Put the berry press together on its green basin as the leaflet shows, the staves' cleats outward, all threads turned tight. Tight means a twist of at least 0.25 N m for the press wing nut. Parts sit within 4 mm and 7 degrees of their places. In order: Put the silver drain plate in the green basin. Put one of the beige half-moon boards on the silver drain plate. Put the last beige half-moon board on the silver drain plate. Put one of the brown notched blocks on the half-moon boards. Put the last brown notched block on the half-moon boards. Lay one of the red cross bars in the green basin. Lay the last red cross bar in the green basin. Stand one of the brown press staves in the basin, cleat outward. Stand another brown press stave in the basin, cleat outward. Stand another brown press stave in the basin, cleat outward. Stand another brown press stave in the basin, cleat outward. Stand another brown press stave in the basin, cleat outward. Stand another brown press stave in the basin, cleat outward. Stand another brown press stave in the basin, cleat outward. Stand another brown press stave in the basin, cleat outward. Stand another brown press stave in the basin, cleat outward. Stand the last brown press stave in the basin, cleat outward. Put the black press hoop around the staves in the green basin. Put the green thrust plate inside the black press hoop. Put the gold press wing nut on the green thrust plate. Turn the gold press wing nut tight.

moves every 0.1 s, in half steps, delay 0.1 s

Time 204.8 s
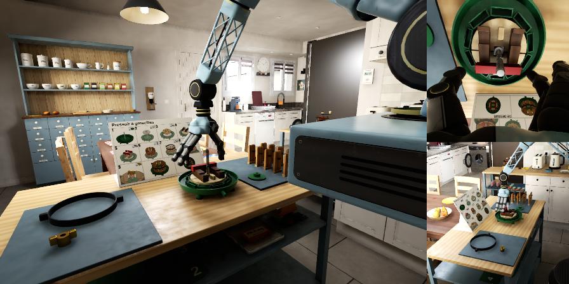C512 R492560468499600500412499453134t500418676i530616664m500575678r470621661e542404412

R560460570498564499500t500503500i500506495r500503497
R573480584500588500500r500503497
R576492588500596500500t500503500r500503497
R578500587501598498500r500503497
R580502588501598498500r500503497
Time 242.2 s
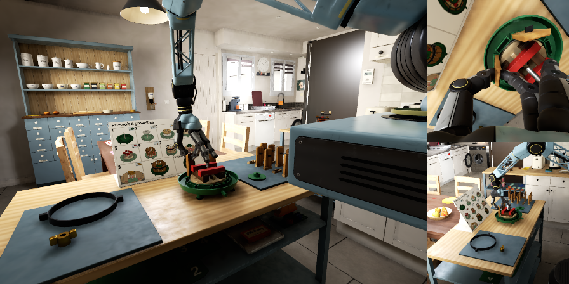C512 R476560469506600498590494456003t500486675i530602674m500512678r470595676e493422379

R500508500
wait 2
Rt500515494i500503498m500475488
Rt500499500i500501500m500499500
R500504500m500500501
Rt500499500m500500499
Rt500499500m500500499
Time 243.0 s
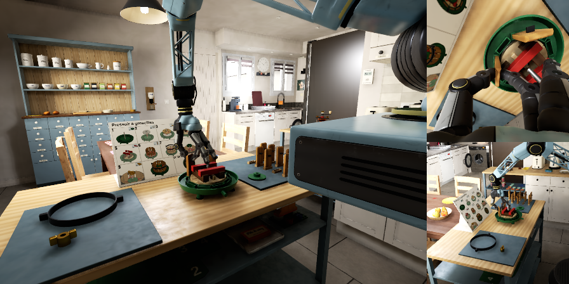C512 R476561469506600498590494456006t500484675i530601674m500514679r470595676e492422380

R501502498t500498500m500500499r500502499
Rt500494500i500505497m500505499r500507497
R501500498t500488501i500513491m500510499r500516491
R502486501t500483501i500515489m500512500r500517490
R502468501500502500500t500484501i500510493m500508500r500516490
R502446501500504500500t500493500i500511491r500513491
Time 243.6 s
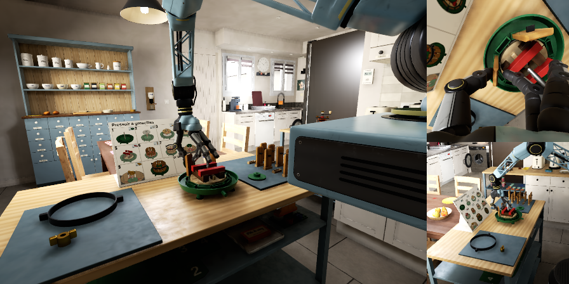C512 R476560469506600498590494456025t500475675i530612667m500523678r470608669e493422379

R508438502500506500500t500501500i500508493r500510492
R543446514500510500500t500505500i500506495r500508494
R583462526499514502500r500505496
R618480538499516502500
R630492542500516500500i500503497
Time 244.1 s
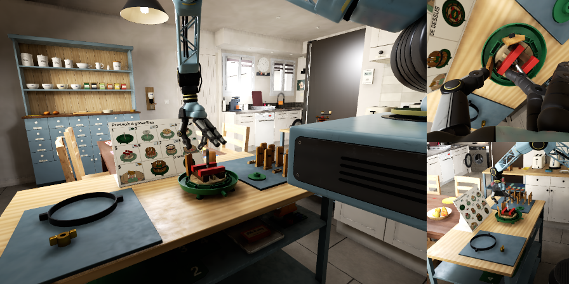C512 R484548471505600498586494450032t500471676i530622660m500526678r470625657e498414378

R632500541500518500500r500503498
R632500541500518500500i500502498
R636500543500518500500i500504496r500503498e540496548
R636500543500516500500
R632502541498518499500
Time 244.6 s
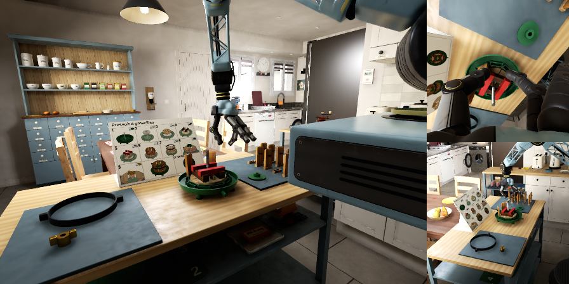C512 R518547482504600497578495437031t500472676i530622660m500526678r470625657e510409390

R632500541500518500500
R634502542501518498500
R634502542501518498500
R634508542500516500500
R631512542500516500500
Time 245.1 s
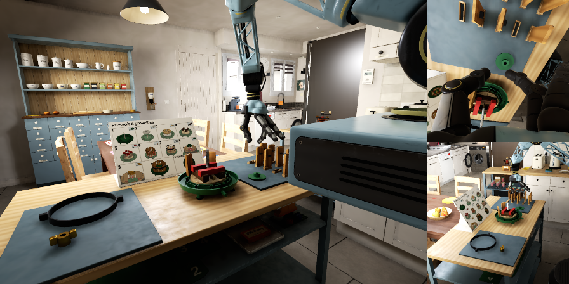C512 R552547492504600496567495426031t500472676i530622660m500526678r470624658e522410405

R632516541500518500500
R626518540501518498500
R611518534503514499500e549530553
R590514527502512501500
R560510518500508500500
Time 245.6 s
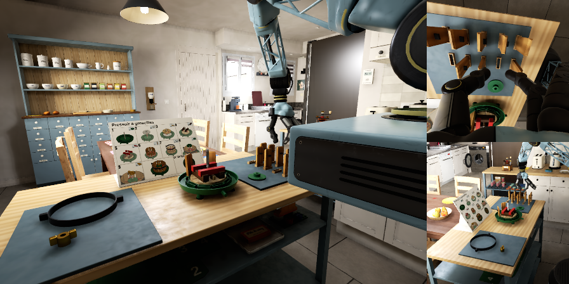C512 R585551502503600496556495417031t500472676i530622660m500526678r470624658e537417420

R541508513
R523510508501502498500
R513512505
R508514502
R504514500
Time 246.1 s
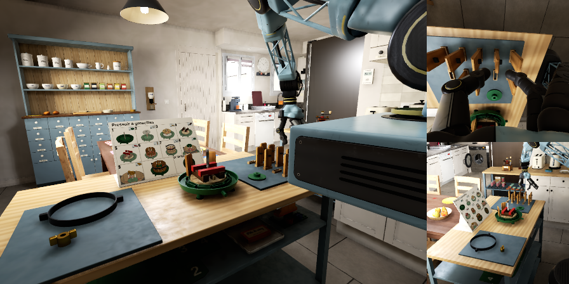C512 R595554506503600495552495415031t500472676i530622660m500526678r470624658e543421426

R501510498
hold
R500500500
hold
hold
hold
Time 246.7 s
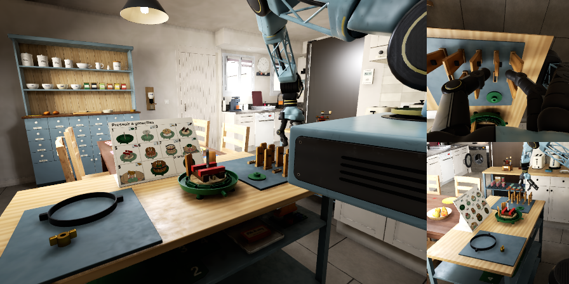C512 R595556506503600496552495415031t500472676i530622660m500526678r470624658e543422427

R500514500t500503500i500503497m500497500
R501528503t500505500m500496500
R501536503
R501532503t500505500m500496500
R500526500t500505500m500496500
R498520499m500496500
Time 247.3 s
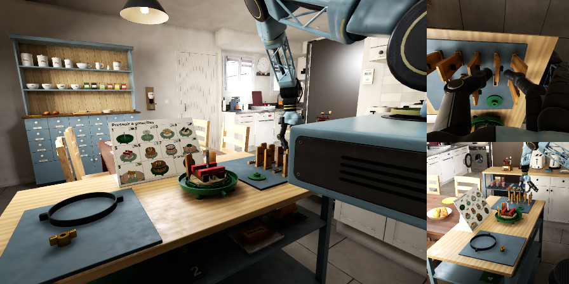C512 R596562506503600495552495415023t500476676i530621660m500522678r470624658e544425429

Rt500504500m500496500
Rt500504500m500496500
Rt500504500m500496500
Rt500504500m500496500
Rt500504500m500496500
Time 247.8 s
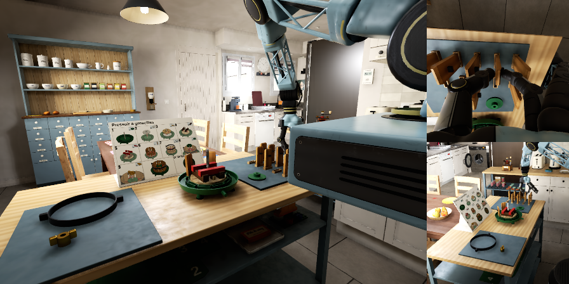C512 R595565506503600496552495415011t500482676i530621660m500516678r470624658e544427430

Rt500504500m500496500
Rt500505498i500503497m500492497
Rt500516492i500500499m500474487r500497503
R500490500t500526485i500496503m500460475r500493506
R498480499t500528484i500494505m500457472r500490508
R496472498t500528484i500495504m500457472r500492507
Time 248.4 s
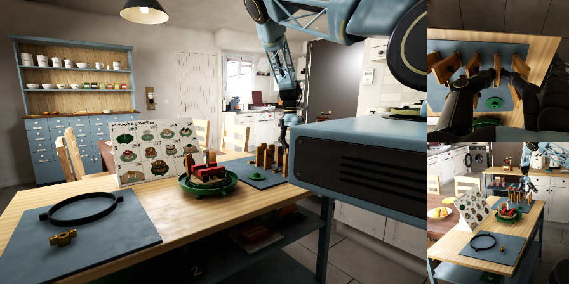C512 R595564506503600496552495415003t500487675i530615665m500513677r470620661e544426430

R490472497500498500500i500496503r500492506
R480466496500488500500i500496502r500492506
R468456492500476500500i500497502r500495504
R453436486500458500500
R439416483500442500500t500527485i500495503
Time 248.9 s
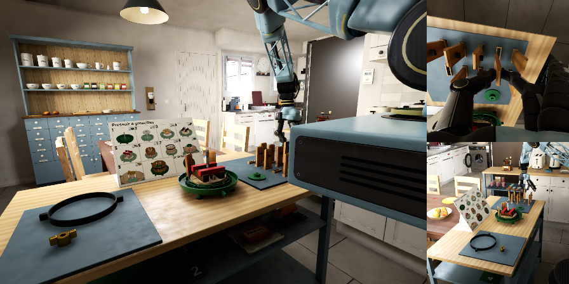C512 R591554505503600496561495421003t500487674i530609669m500513677r470608671e542420425

R424396480500430500500i500496502r500501499
R417388477497422501500
R408390476497420501500i500496502e490424420
R400400474498418499500i500495503r500503498
R386418471498418499500
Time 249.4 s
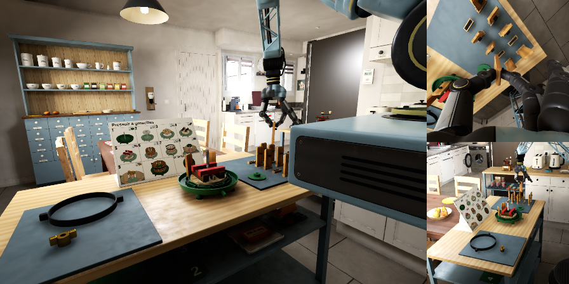C512 R570528500505600499597495475003t500487674i530604672m500513677r470604673e540400407

R375436468498418499500
R368460466497420501500
R362478465499420502500
R360492465500420500500
R359498464500418500500
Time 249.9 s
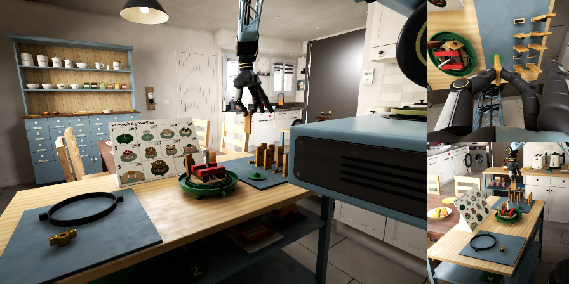C512 R537516492505600502589494546003t500487674i530600675m500513677r470605672e537389391

R359500464500418500500
R360502465499420502500
R360506464499420502500
R365516465499420502500
R384552470500418500500
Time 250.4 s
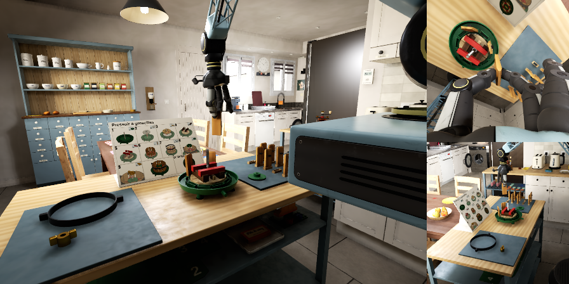C512 R501517482503600505536494593003t500487674i530600675m500513677r470605672e533388385

R410588477500420500500
R448616486499422502500
R480622496499428502500
R502606501501442503500
R504584500501456503500
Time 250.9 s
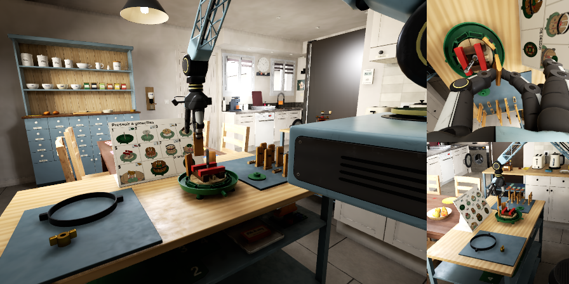C512 R485541478500600505468495595003t500487674i530600675m500513677r470605672e527397394

R504554500501474503500
R504532500501488503500
R502520501
R502520501
R502520501
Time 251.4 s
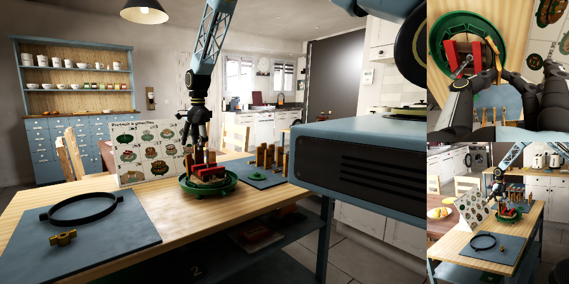C512 R485552478497600506453494588003t500487674i530600675m500513677r470605672e528403401

R502518501
hold
hold
hold
hold
hold
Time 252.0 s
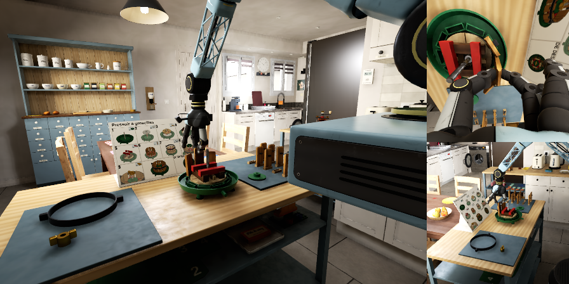C512 R485555478497600506453494588003t500487674i530600675m500513677r470605672e527404403

R501500498
R502500496500502500500
hold
R500502500
R500506500
R500508500
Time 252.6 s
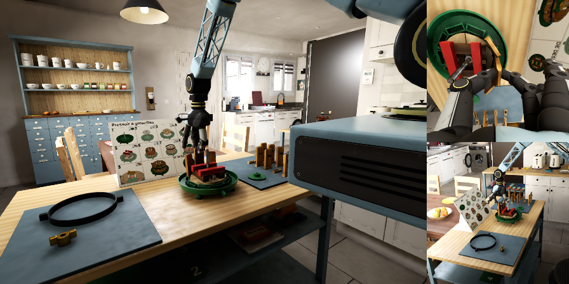C512 R485555478497600506454494589003t500487674i530600675m500513677r470605672e527404403

R500508500
R500508500
R500510500
R501514498
R501516498
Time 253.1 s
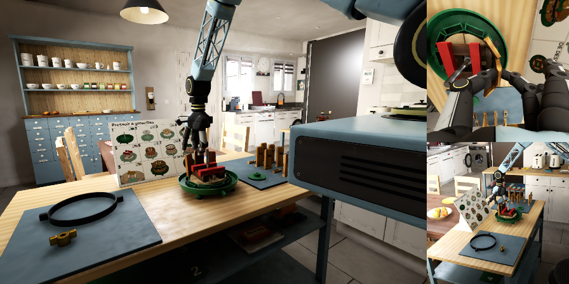C512 R485558478497600506454494589003t500487674i530600675m500513677r470605672e526406403

R500514500
hold
R500502500
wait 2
Rt500514494m500476489r500501499
R500500500t500501500m500499500r500501500
Rt500499500m500500501r500501500
